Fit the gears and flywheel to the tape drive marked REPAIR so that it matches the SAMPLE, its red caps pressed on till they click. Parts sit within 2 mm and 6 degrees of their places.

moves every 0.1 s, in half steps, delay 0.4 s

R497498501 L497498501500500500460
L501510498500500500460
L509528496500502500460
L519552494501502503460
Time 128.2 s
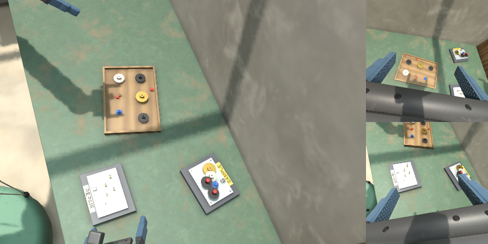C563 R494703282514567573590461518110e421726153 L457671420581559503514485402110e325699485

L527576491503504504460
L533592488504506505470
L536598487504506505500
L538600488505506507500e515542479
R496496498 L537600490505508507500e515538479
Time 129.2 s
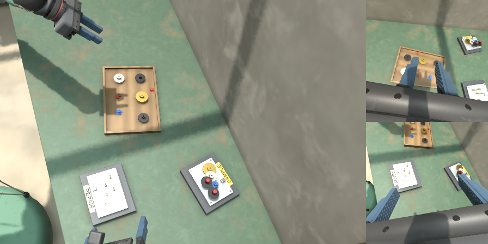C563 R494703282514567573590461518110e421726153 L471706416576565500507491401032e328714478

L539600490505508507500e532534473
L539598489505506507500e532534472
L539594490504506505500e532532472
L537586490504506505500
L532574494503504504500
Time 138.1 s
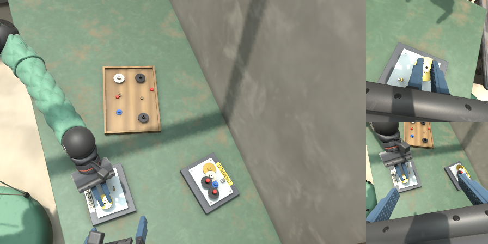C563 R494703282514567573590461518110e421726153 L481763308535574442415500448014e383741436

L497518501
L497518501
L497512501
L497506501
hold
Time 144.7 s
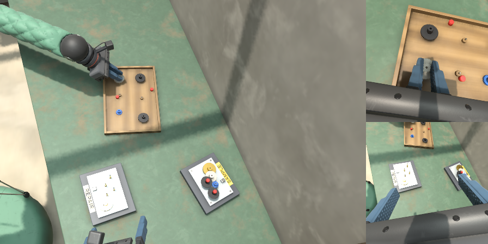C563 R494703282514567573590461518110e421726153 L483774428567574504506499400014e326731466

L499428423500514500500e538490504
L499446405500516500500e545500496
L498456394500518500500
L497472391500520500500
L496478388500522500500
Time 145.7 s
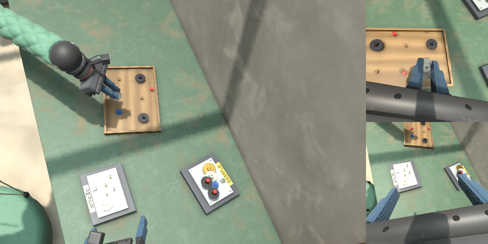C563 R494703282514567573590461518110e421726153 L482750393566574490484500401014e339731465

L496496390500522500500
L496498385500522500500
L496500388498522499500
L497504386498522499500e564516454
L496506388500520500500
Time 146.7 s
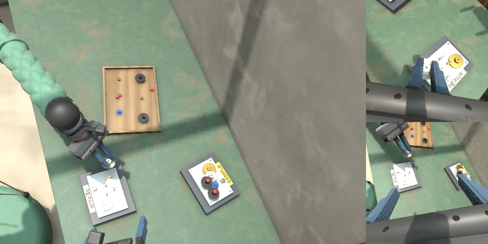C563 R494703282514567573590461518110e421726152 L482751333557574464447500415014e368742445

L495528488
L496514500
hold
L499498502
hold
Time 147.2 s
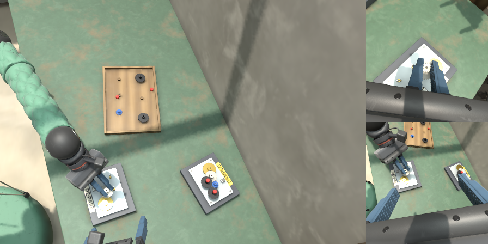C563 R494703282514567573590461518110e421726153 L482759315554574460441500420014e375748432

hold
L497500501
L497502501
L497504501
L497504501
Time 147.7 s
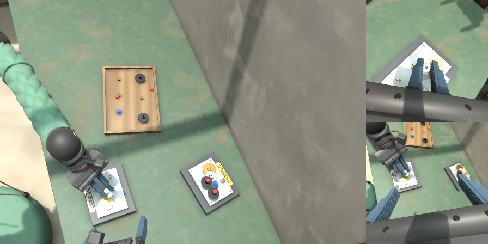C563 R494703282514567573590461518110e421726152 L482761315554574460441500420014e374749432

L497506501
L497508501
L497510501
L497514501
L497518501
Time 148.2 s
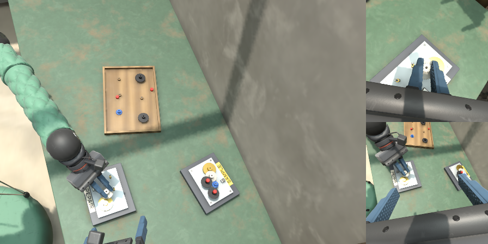C563 R494703282514567573590461518110e421726152 L482762315554574460441500420014e374749432

L497516501
L497512501
L497506501
hold
hold
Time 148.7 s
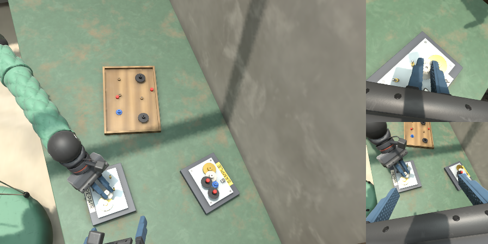C563 R494703282514567573590461518110e421726153 L482766315554574460441500420014e372750431

L497498501500500500510
hold
hold
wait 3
L498494499e509494500
L498484499e513490502
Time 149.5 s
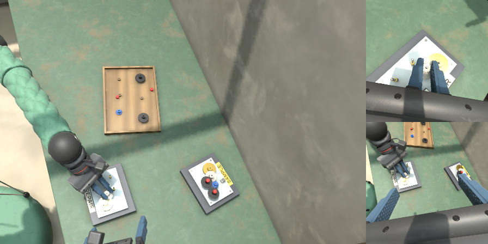C563 R494703282514567573590461518110e421726153 L482768315554574460441500420014e372751431

L498468504498500499504e516488504
L496446516500498500500e516484513
L495430536500494500500e513478522
L495432567500490500500
L493452593500486500500
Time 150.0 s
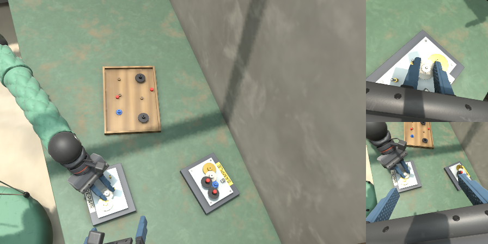C563 R494703282514567573590461518110e421726153 L482767315554574460441500420024e372750431

L493468606500484500500
L492476613500482500500
L490486612500480500500
L491492614500478500500e443478550
L493498615500476500500e442476547
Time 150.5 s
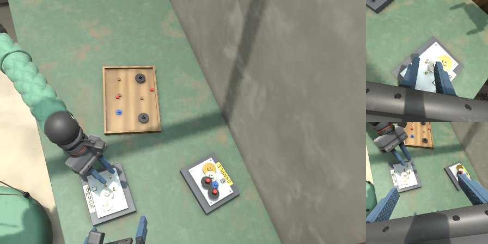C563 R494703282514567573590461518110e421726153 L481753328556574464446500416028e371745440

L494500614501478498500e443478541
L491508614501478498500e441480537
L491512614500478500500
L491524610500480500500
L493536602500484500500
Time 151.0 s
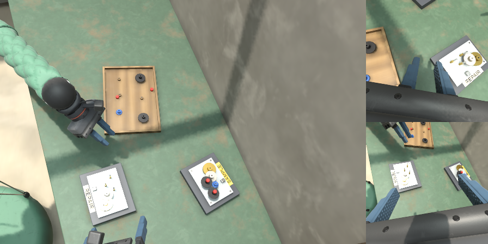C563 R494703282514567573590461518110e421726153 L480750357562574475463499407028e355739454

L494548582500486500500
L495552558500490500500
L495546531503494499500
L495532513e493504496
L498518504e501500498
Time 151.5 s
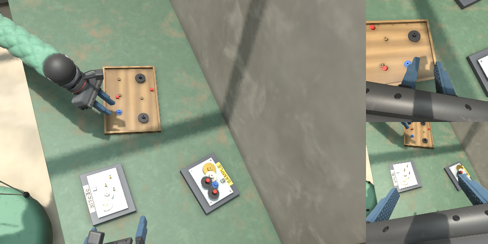C563 R494703282514567573590461518110e421726153 L478755386566574486480499402028e338734462

hold
hold
L496498500
hold
hold
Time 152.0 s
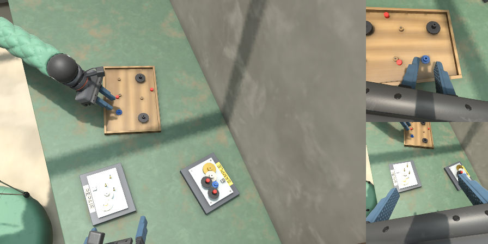C563 R494703282514567573590461518110e421726153 L478766394566574490484500401028e332735462

L515510497
L534524495
L535534493
L525536495
L512532499
L502520501
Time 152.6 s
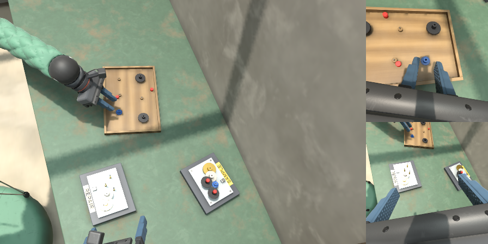C563 R494703282514567573590461518110e421726153 L480768394566574490484500401028e333735462

L497508501
hold
hold
hold
L497498501498500499472
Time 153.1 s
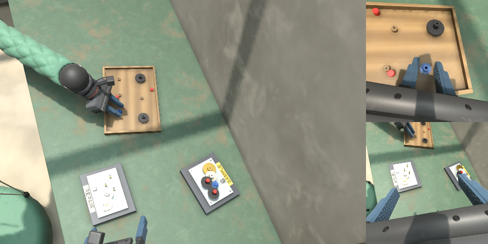C563 R494703282514567573590461518110e421726153 L485776393566574490484500401028e337739458

hold
hold
hold
hold
hold
hold
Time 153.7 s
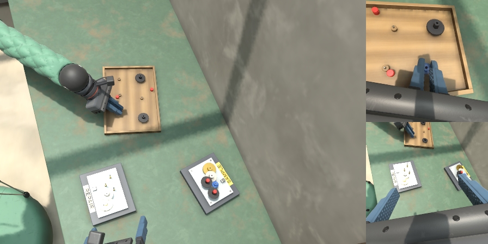C563 R494703282514567573590461518110e421726153 L485776393566574489484500401010e337740457

hold
L497484501
L498468499
L498444495500502500500
L497428485500506500500e527476518
L495416466500510500500e538474517
L493420443500512500500e546482508
L493430418500516500500e553494493
L491446403500520500500
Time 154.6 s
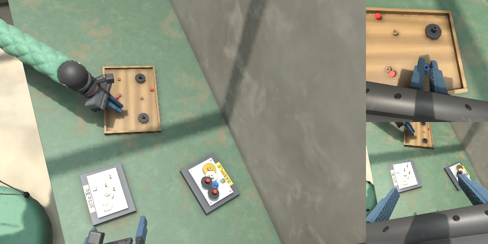C563 R494703282514567573590461518110e421726153 L485771393566574489484500401010e338738459

L489468398500522500500
L489478393500522500500
L490488392500522500500
L488494391500520500500
L490500392498520499500e557518459
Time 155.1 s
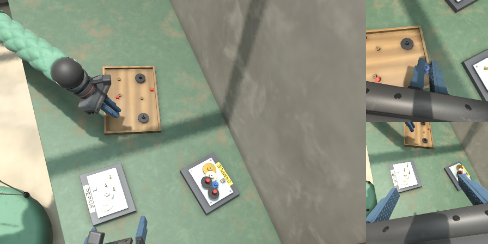C563 R494703282514567573590461518110e421726152 L484753376565574481472500404010e348735459

L489502389498520499500e557518455
L489508393500518500500e554520451
L488514400500516500500
L489524416500512500500
L492532440
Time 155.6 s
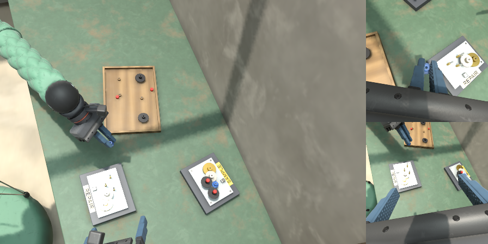C563 R494703282514567573590461518110e421726153 L482750348560574470455500411010e362740450

L495534466500504500500
L497528489
L498514499
L497504501
L497498501
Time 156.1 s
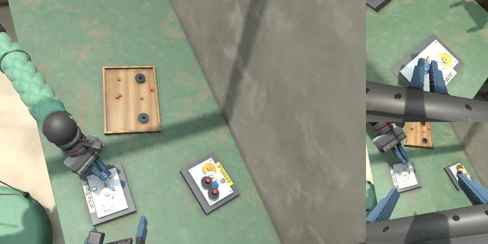C563 R494703282514567573590461518110e421726153 L480756324556574463444500417010e371746438

hold
hold
L497498501
L497500501
L497504501
L497506501
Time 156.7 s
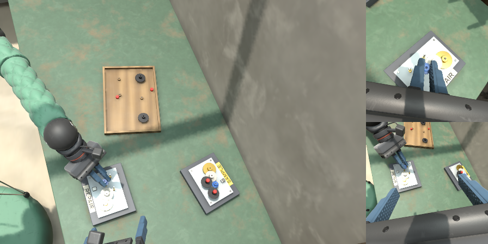C563 R494703282514567573590461518110e421726152 L480760323555574462443500418010e370748437

L497506501
L497506501
L497508501
L497510501
L497512501
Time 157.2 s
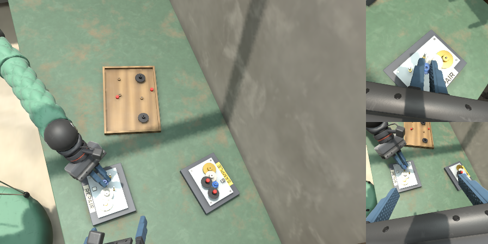C563 R494703282514567573590461518110e421726152 L480762323555574462443500418010e369748437

L497512501
L497508501
L497504501
L497502501
hold
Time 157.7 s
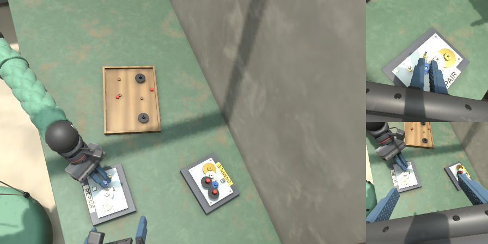C563 R494703282514567573590461518110e421726152 L480765323555574462443500418010e368749436

hold
hold
L497496501500500500510
hold
hold
hold
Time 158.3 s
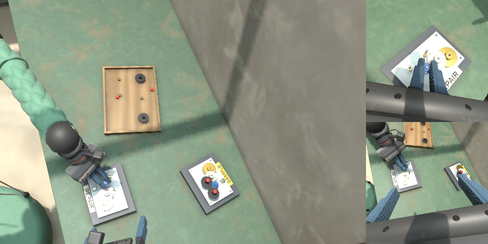C563 R494703282514567573590461518110e421726153 L480766323555574462443500418010e367749436

L498490499
L498476499
L499458511498498499508
L502442532498496499500e515474523
L505440561500492500500
L510450590500488500500
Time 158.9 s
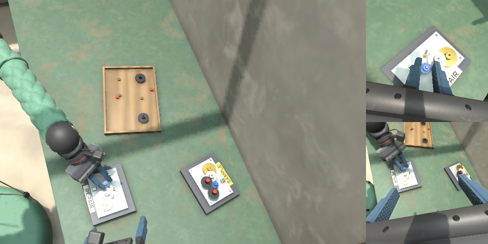C563 R494703282514567573590461518110e421726153 L480766323555574462443500418020e368749436

L512468605500484500500
L513478615500482500500
L514484613500480500500
L514488617501478498500e460474543
L513492615501476498500e460476538
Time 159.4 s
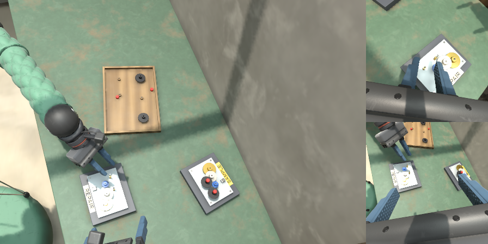C563 R494703282514567573590461518110e421726153 L482753334557574465448500415028e367743444

L513496616500476500500
L513498616500476500500
L514498617500474500500
L512500616501474498500
L513502615501476498500
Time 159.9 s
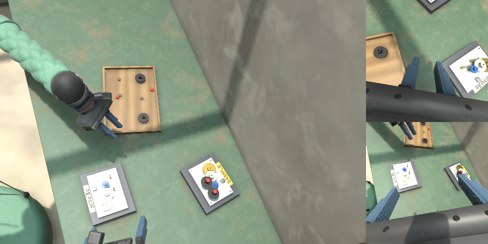C563 R494703282514567573590461518110e421726152 L486750364563574476464500407028e356737455

L512504614501478498500e476482521
L513508615500478500500e480480521
L513514612500480500500e480486517
L512524614500480500500e480490512
L510534599501484498500
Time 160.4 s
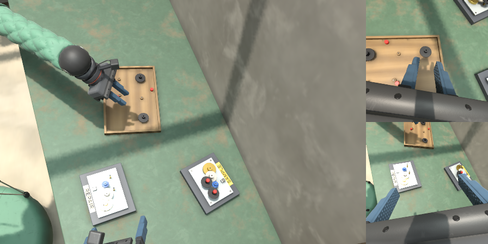C563 R494703282514567573590461518110e421726153 L490750394567574490486500401028e346732462

L508542581501488498500
L503544551500492500500
L500538527
L498526508
L497510501
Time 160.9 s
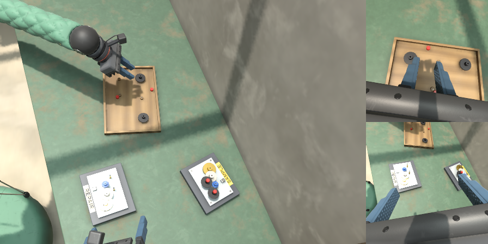C563 R494703282514567573590461518110e421726152 L494756423568574502503500400028e339729467

hold
hold
L512504504
L525514504
L532524503
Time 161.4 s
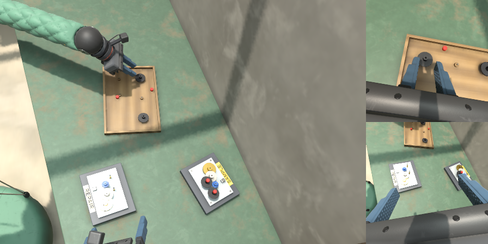C563 R494703282514567573590461518110e421726152 L495765430567574504507500400028e337730466

L529530504
L519528503
L508524502
L500516500
L498510499
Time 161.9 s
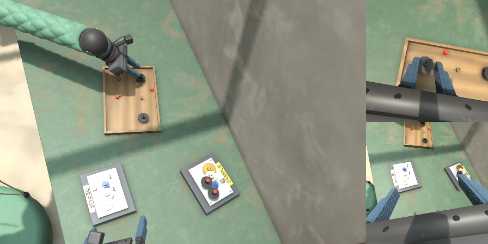C563 R494703282514567573590461518110e421726153 L499768431567574504507500400028e341732464

L497506501
hold
hold
hold
L497496501501500498472
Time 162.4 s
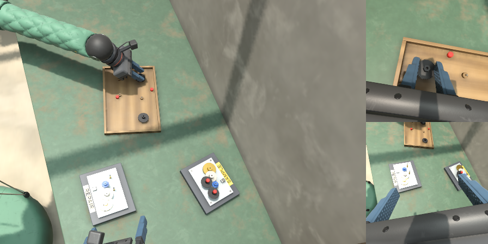C563 R494703282514567573590461518110e421726153 L502774431567574504507500400028e343734461

hold
hold
hold
hold
hold
hold
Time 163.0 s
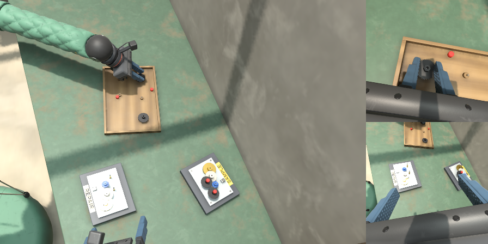C563 R494703282514567573590461518110e421726152 L502775431568573505507500400016e343735461

hold
L498484499
L496466498e513486509
L497442489500502500500
L492426476500506500500
L488422449500510500500
L483428424500514500500
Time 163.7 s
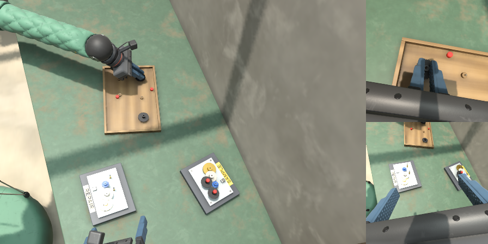C563 R494703282514567573590461518110e421726152 L503773431568573505507500400010e343734461

L479446404500516500500
L478460397500518500500
L478472392499520502500e528502489
L479480388499522502500e531504487
L478486390498524499500e531510484
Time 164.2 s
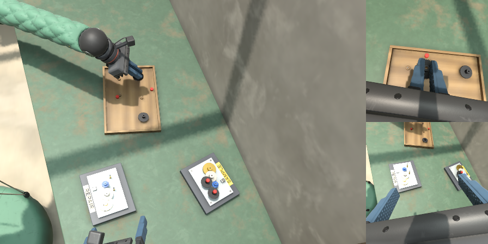C563 R494703282514567573590461518110e420726152 L500755418568573500499501400010e345730465

L477492387498524499500e531516480
L478494390500524500500
L476496389500522500500
L476498389500522500500
L476500389500522500500
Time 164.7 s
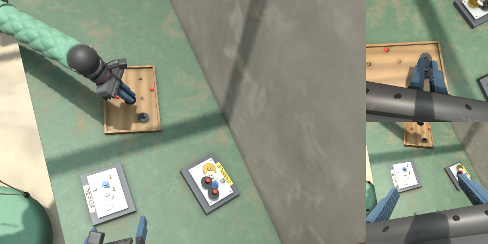C563 R494703282514567573590461518110e421726153 L495750390567573486480500402010e351732462

L477500387498522499500
L477504387498520499500e544518462
L476508389500518500500
L477510392500516500500
L477518408499512502500
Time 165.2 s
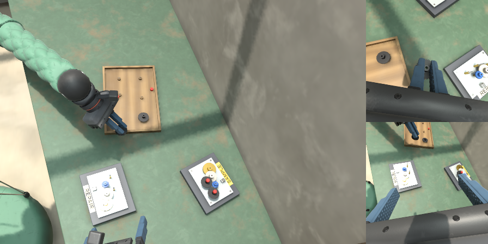C563 R494703282514567573590461518110e421726152 L489750360562574474461501408010e360737454

L483522428500508500500
L490526459
L494526486
L496518500
hold
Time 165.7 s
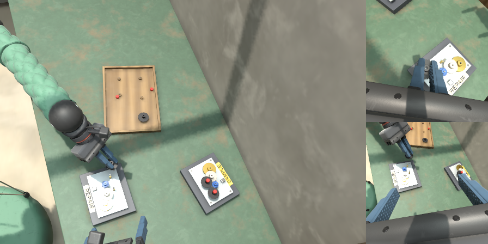C563 R494703282514567573590461518110e421726153 L484754333558574465448500414010e369743443

hold
L498496499
hold
hold
L497500501
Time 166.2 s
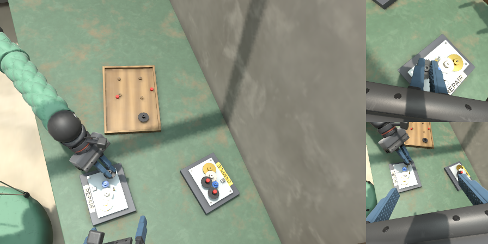C563 R494703282514567573590461518110e421726153 L483759330558574465448500415010e368746439

L497502501
L496504500
L497504501
L497504501
L497506501
